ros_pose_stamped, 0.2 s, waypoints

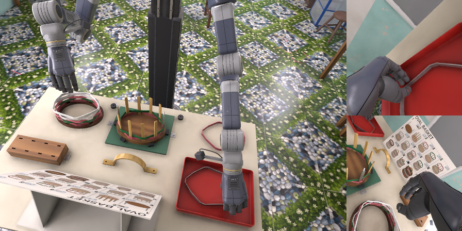R 430 -232 218, 0 0 -100, 87 49 0, 17, tips 15 31 124, 21 63 126, 4 63 125, -13 63 121, -28 66 109. L 672 365 22, 4 17 -98, -99 -13 -6, 9, tips 15 -35 124, 20 -59 126, 4 -58 125, -13 -58 121, -28 -59 109. Base. Camera 977 170 813, -63 -5 -77, -16 98 7
right_pose: {position: {x: 0.4296, y: -0.2324, z: 0.2178}, orientation: {x: 0.506, y: 0.862, z: 0.000, w: 0.001}}
right_gripper: {position: 0.0173}
right_thumb: {thumb_x: 0.0152, thumb_y: 0.0307, thumb_z: 0.1241}
right_index: {index_x: 0.0208, index_y: 0.0630, index_z: 0.1256}
right_middle: {middle_x: 0.0036, middle_y: 0.0630, middle_z: 0.1249}
right_ring: {ring_x: -0.0128, ring_y: 0.0634, ring_z: 0.1212}
right_little: {little_x: -0.0277, little_y: 0.0657, little_z: 0.1092}
left_pose: {position: {x: 0.6721, y: 0.3646, z: 0.0223}, orientation: {x: -0.750, y: 0.656, z: 0.041, w: 0.079}}
left_gripper: {position: 0.0086}
left_thumb: {thumb_x: 0.0147, thumb_y: -0.0348, thumb_z: 0.1240}
left_index: {index_x: 0.0204, index_y: -0.0585, index_z: 0.1256}
left_middle: {middle_x: 0.0038, middle_y: -0.0582, middle_z: 0.1251}
left_ring: {ring_x: -0.0128, ring_y: -0.0576, ring_z: 0.1210}
left_little: {little_x: -0.0279, little_y: -0.0586, little_z: 0.1095}
base: {forward: 0.0000, left: 0.0000, turn_left: 0.000}

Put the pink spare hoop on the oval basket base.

right_gripper: {position: 0.0169}
right_thumb: {thumb_x: 0.0151, thumb_y: 0.0305, thumb_z: 0.1241}
right_index: {index_x: 0.0203, index_y: 0.0632, index_z: 0.1256}
right_ring: {ring_x: -0.0128, ring_y: 0.0628, ring_z: 0.1213}
right_little: {little_x: -0.0276, little_y: 0.0657, little_z: 0.1092}
left_pose: {position: {x: 0.6712, y: 0.3644, z: 0.0434}, orientation: {x: -0.750, y: 0.656, z: 0.042, w: 0.079}}
left_gripper: {position: 0.0172}
left_thumb: {thumb_x: 0.0147, thumb_y: -0.0310, thumb_z: 0.1240}
left_index: {index_x: 0.0204, index_y: -0.0636, index_z: 0.1256}
left_middle: {middle_x: 0.0038, middle_y: -0.0632, middle_z: 0.1251}
left_ring: {ring_x: -0.0128, ring_y: -0.0635, ring_z: 0.1211}
left_little: {little_x: -0.0279, little_y: -0.0656, little_z: 0.1095}
